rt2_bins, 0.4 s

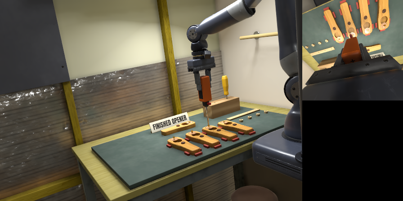R 411 157 224, 0 0 -100, -1 100 0, 42. Base. Camera -534 847 437, 89 -41 -20, -44 -88 -15

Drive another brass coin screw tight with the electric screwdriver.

0 128 128 124 128 128 128 181 128 128 128
